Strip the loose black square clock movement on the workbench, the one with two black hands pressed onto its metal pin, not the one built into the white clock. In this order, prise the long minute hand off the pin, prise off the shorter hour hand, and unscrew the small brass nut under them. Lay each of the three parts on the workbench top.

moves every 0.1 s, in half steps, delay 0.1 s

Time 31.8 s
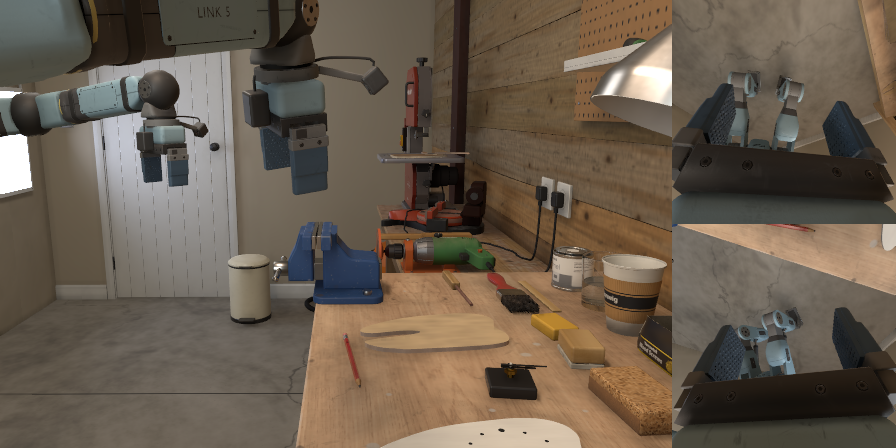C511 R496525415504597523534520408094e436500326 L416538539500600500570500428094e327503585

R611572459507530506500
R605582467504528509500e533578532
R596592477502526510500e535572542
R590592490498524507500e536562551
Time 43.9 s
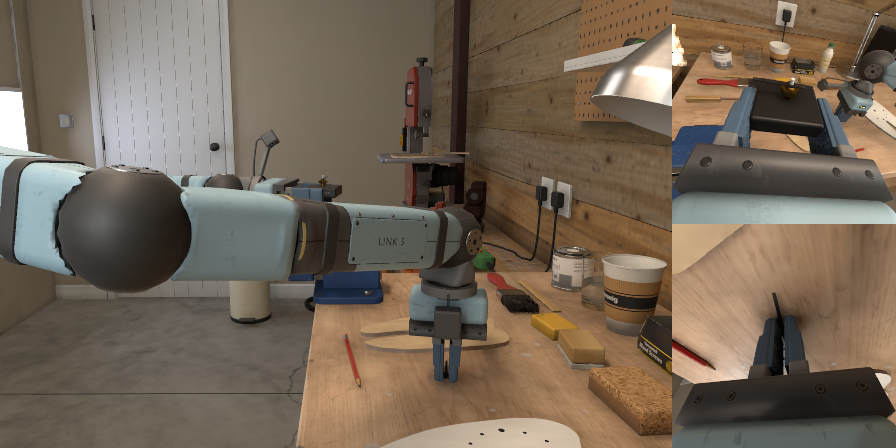C511 R537589425500600500598500480006e460526363 L498538491598500479479500402055e359540535

hold
hold
hold
R500500500500500500515
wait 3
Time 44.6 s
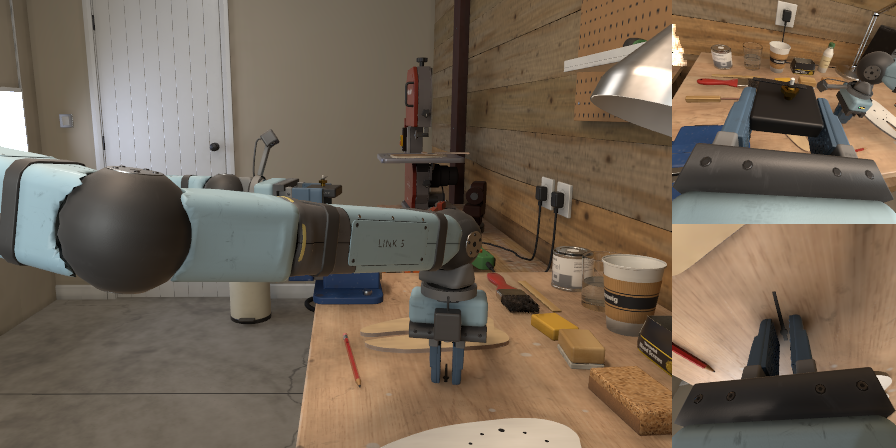C511 R537589425500600500598500480021e460526363 L498538491598500479479500402055e359540535

R499482503
R498448505
R492420512
R485408523
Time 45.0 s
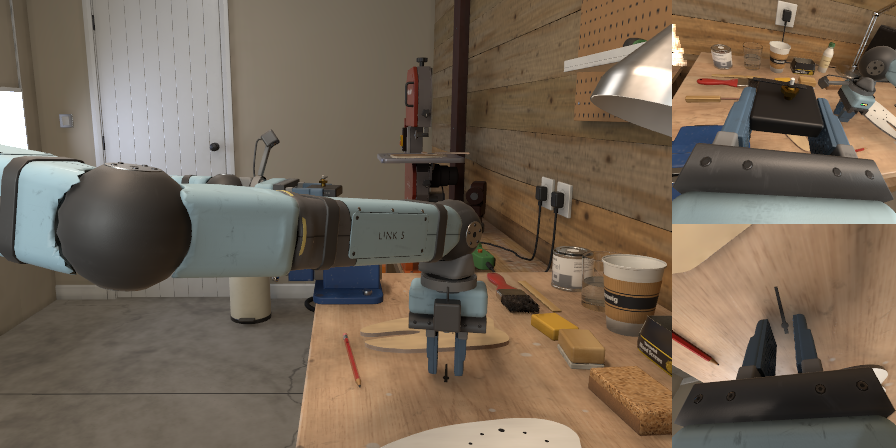C511 R537581426500600500598500480021e460523362 L498538491598500479479500402055e359540535

R480406533
R475410541e505474509
R471414547e507472514
R466418551
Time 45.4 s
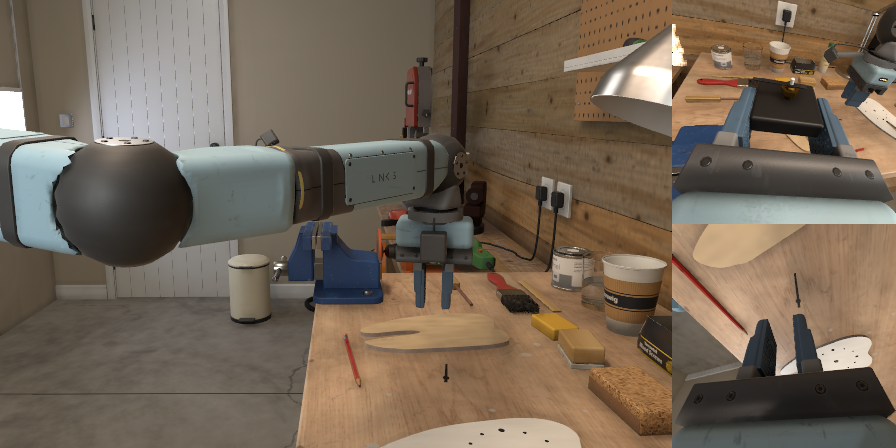C511 R532561434500600500598500480021e461518364 L498538491598500479479500402055e359540535

R463422556
R463426561
R462430563
R459434567
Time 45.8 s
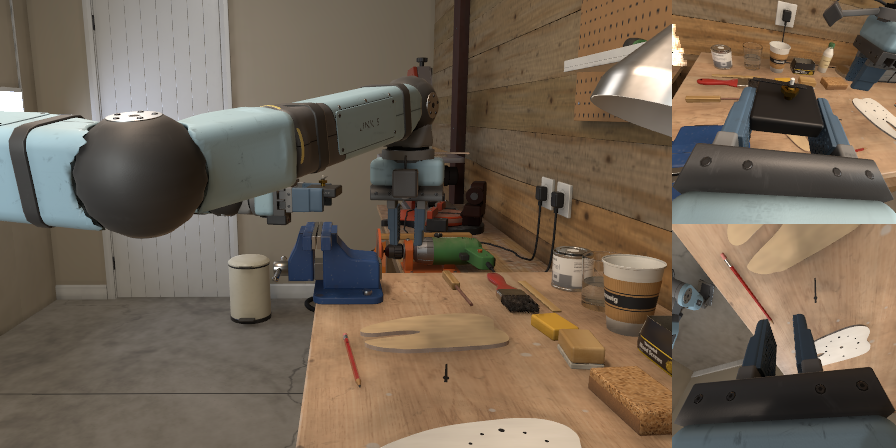C511 R524544447500600500598500480021e463514370 L498538491598500480480500402055e359540535

R458436569
R455442573e513478546
R453448573e510476550
R452454576
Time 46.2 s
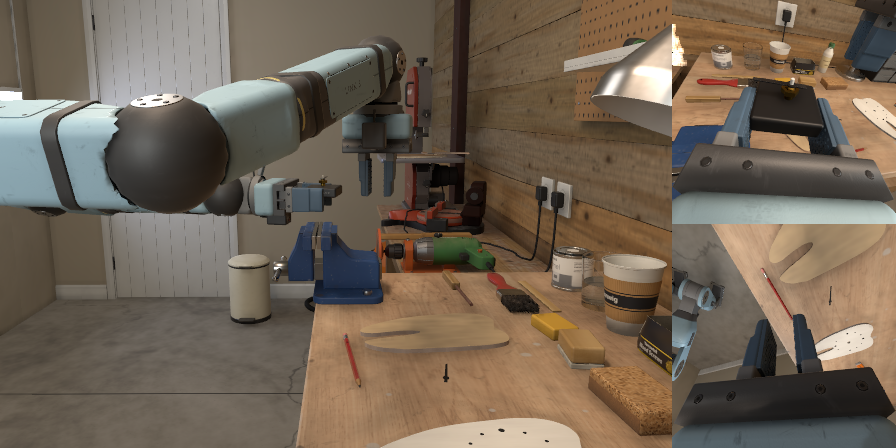C511 R514530462500600500598500480021e466510380 L498538491598500479479500402055e359540535

R451462580
R448472584e507486564
R449486581e503474554
R455498573e502474546
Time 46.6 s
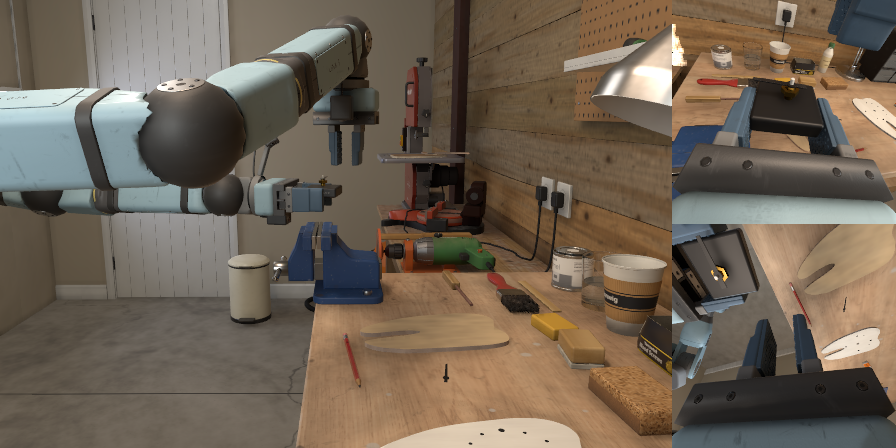C511 R503523480500600500598500480021e468506393 L498538491598500479479500402055e359540535

R463514556
R477536536
R490542519
R498534505
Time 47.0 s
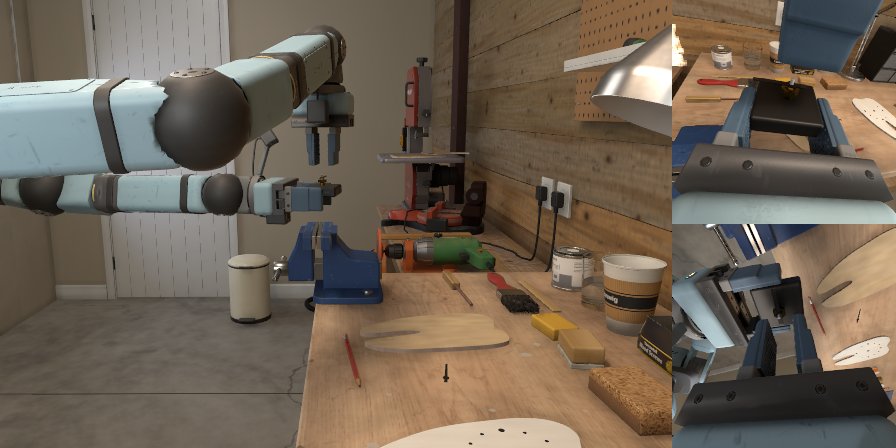C511 R496527491500600500598500480021e468507399 L498538491598500479479500402055e359540534

R500520500
R499508498
hold
R500500500
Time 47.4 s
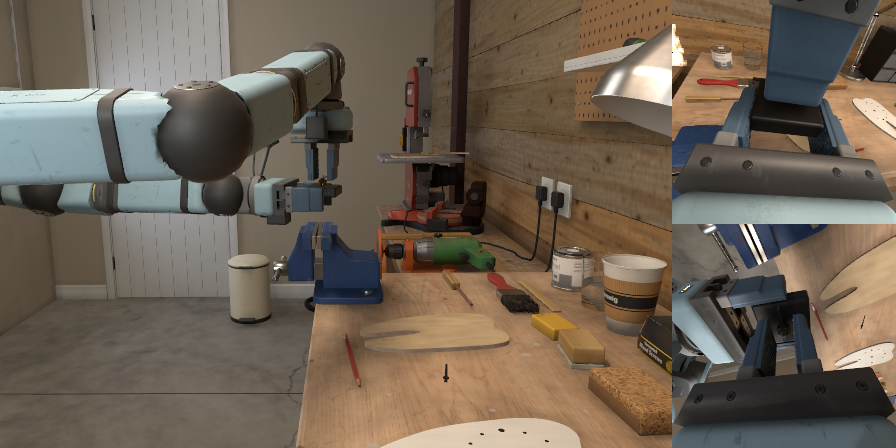C511 R496531492500600500598500480021e468508398 L498538491598500480480500402055e359540534

hold
R500500500500500500479
hold
hold
hold
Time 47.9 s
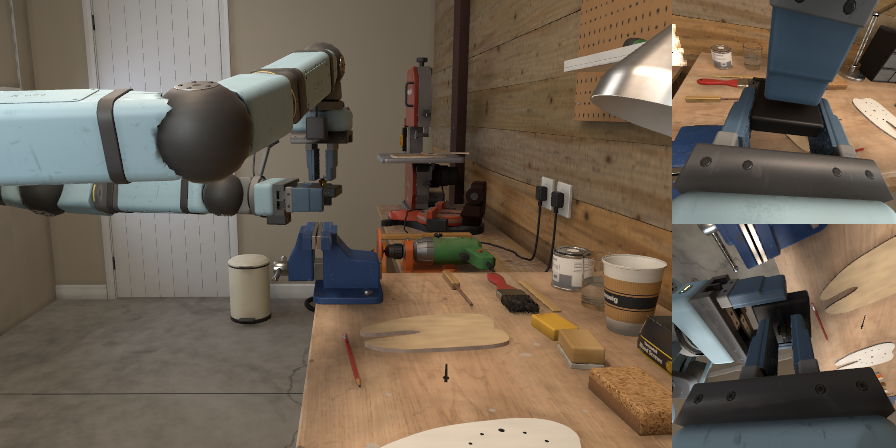C511 R496531492500600500598500480007e468508398 L498538491598500479479500402055e359540534

hold
hold
R500494500
R500484500
R500474500
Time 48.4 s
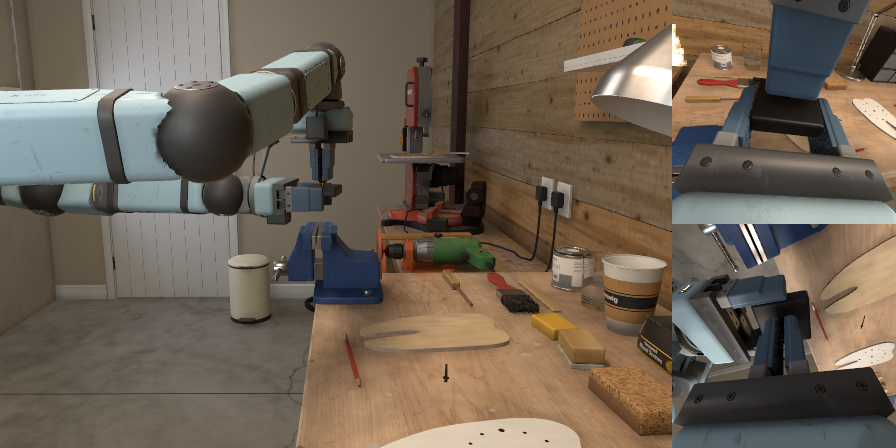C511 R496530492500600500598500480006e468508399 L498538491598499479479500402055e359540534

R500464500
R505464492
R516472475
R531486452
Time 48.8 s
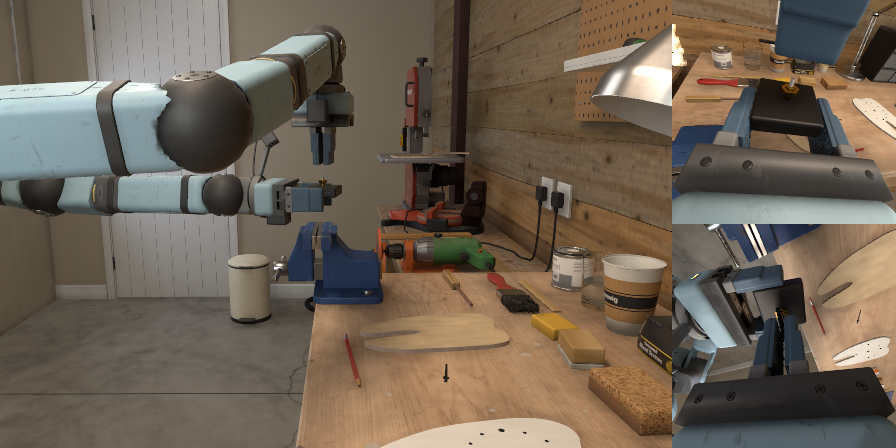C511 R498523489500600500598500480006e468505398 L498538491598500479479500402055e359540534

R543504433
R548520422
R549532420e492510433
R547542420e490510433
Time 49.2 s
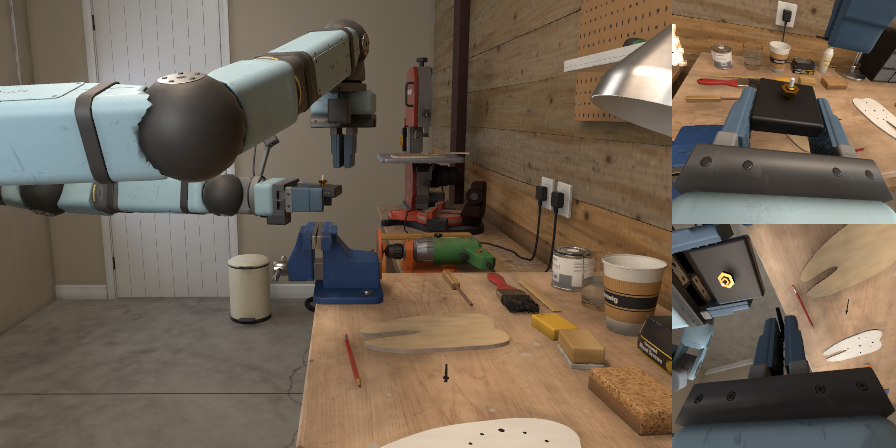C511 R508527473500600500598500480006e467507385 L498538491598500479479500402055e359540535

R543546422e489514438
R540550423
R538554426
R535562429
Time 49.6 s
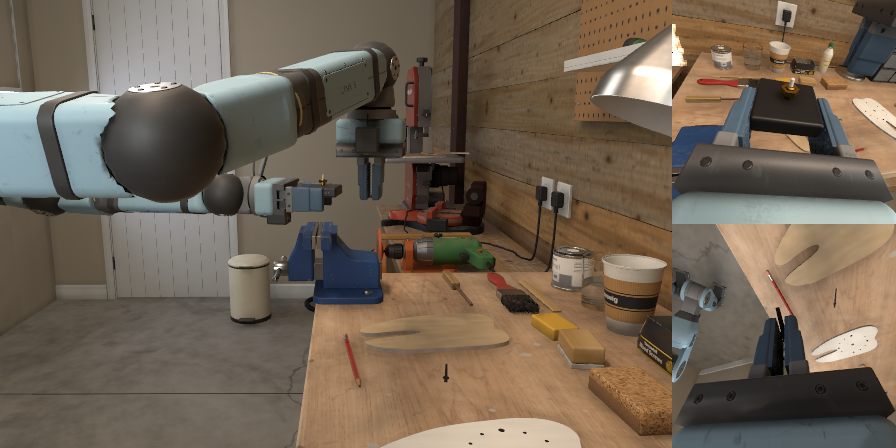C511 R517538456500600500598500480006e464511373 L498538491598500479479500402055e359540535

R534566432
R530568433
R527572436
R527576441e487510466
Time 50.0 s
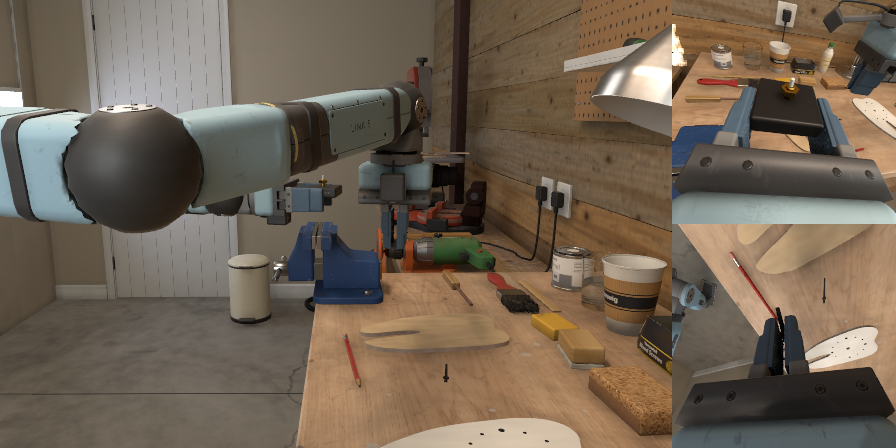C511 R523553441500600500598500480006e461515363 L498538491598500479479500402055e359540535

R523580447
R519584452
R516590458
R511588468
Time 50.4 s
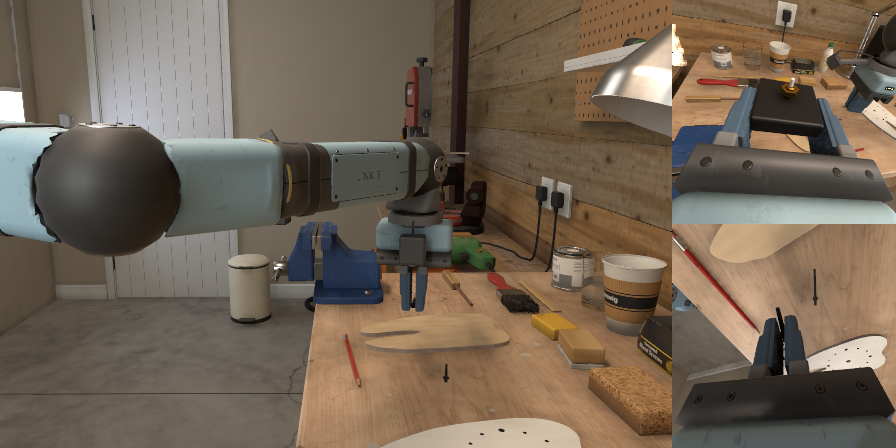C511 R528572430500600500598500480006e459518358 L498538491598500479479500402055e359540535

R507582480
R503568490
R501550497
R500530500
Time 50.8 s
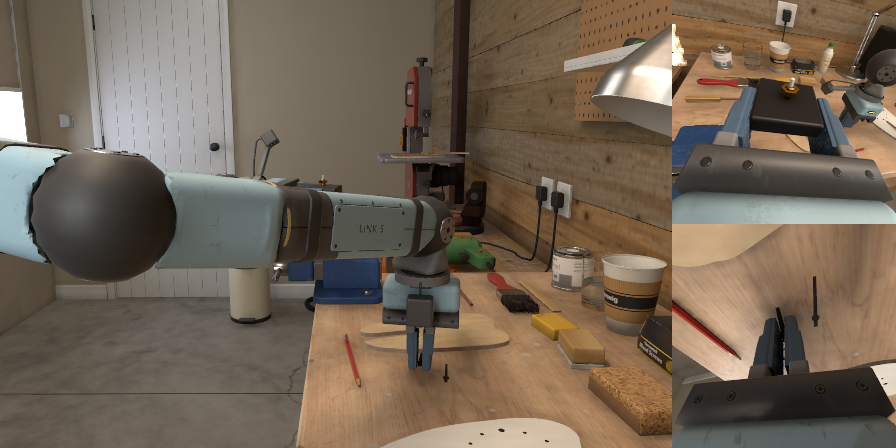C511 R529587427500600500598500480006e458523358 L498538491598500479479500402055e359540535

R500512500
hold
hold
R500500500500500500519
hold
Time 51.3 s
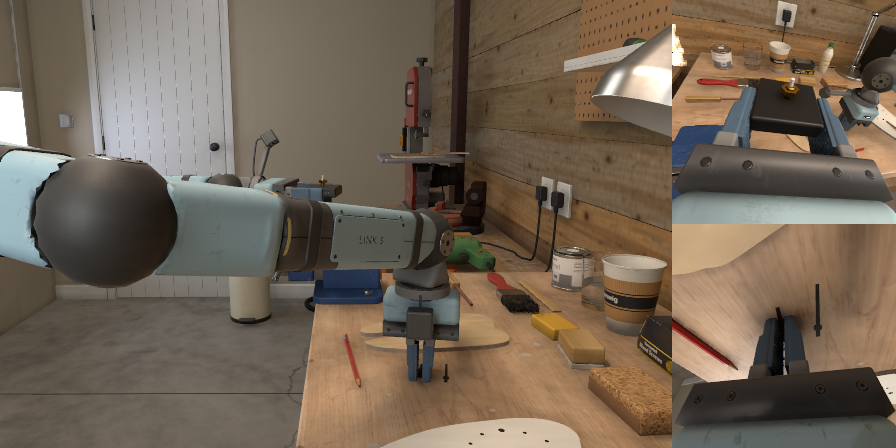C511 R529589427500600500598500480006e458523359 L498538491598500479479500402055e359540535

hold
hold
R499480503500510500500
R498444505500526500500e500476494
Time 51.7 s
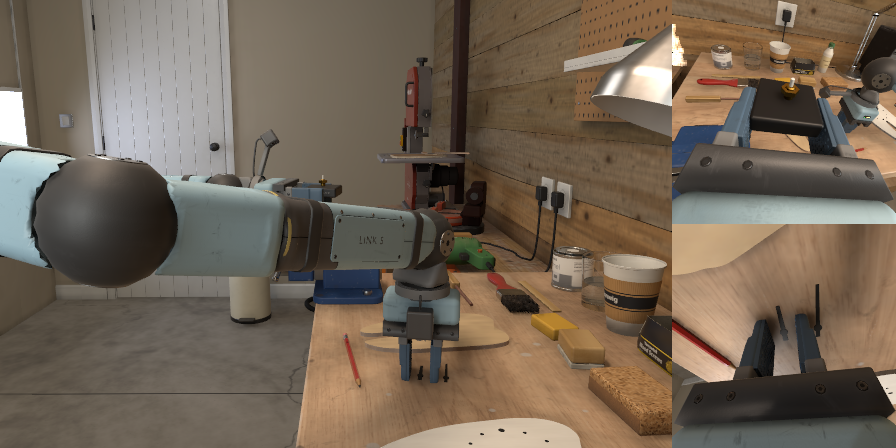C511 R529589427500600500598500479025e458523358 L498538491598500479479500402055e359540535

R492414514500542500500
R486400525500556500500
R482400537500564500500
R478404544500566500500
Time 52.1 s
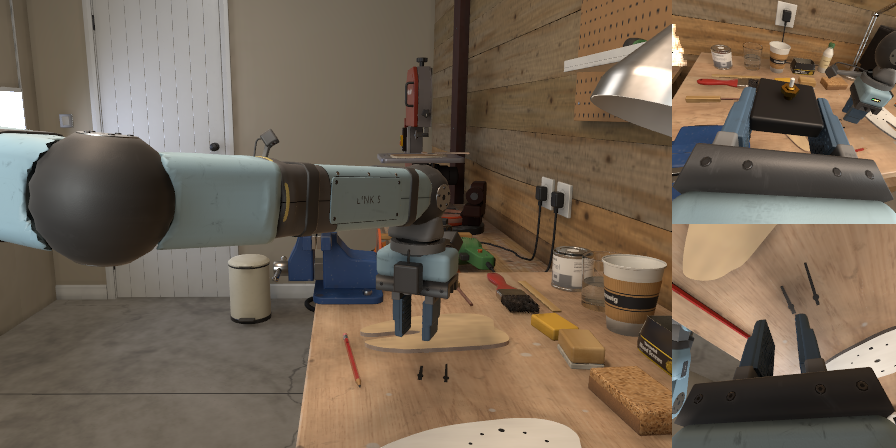C511 R527569431500600500584500446025e459517358 L498538491598500479479500402055e359540534

R473410553500566500500
R470412558500566500500
R467416561501566502500
R465420566501566502500e515478541
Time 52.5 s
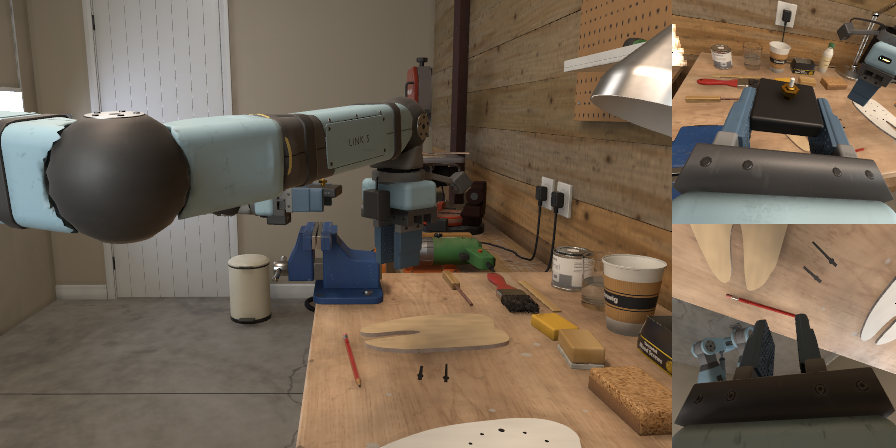C511 R521549443500600500547500412025e462514364 L498538491598500480479500402055e359540534

R465426571500566500500e516478548
R462430574500568500500e518478553
R459438579500568500500
R458444582500566500500
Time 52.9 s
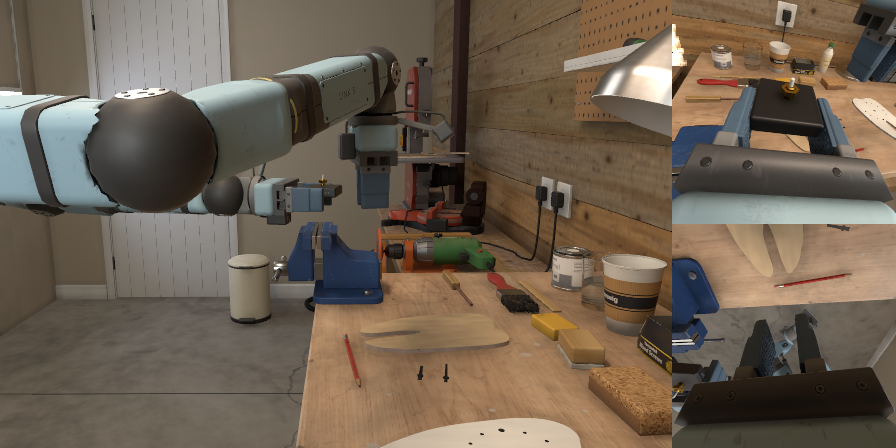C511 R513533459500600500498500400025e465509376 L498538491598500480480500402055e359540534

R456452587500566500500
R455460590500566500500
R455478590501560502500e507486570
R456496583501550502500
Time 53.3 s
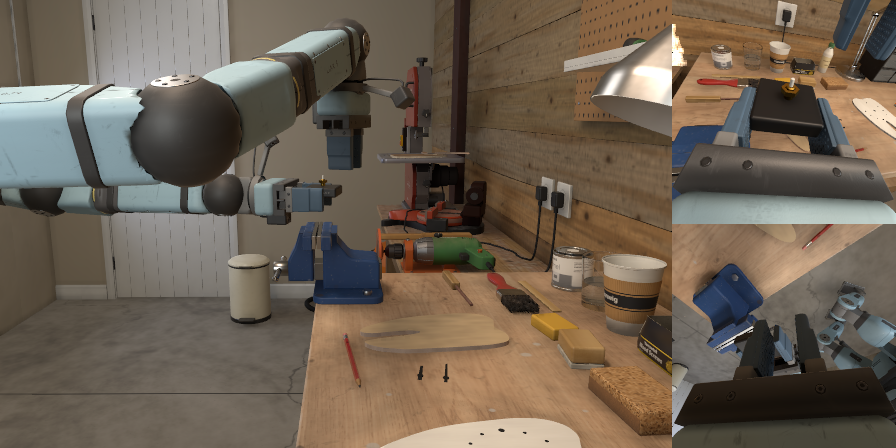C511 R503523479500600500450500413025e468506392 L498538491598500479479500402055e359540534

R465516566500534500500
R478538543
R489544521
R498538507502500499500
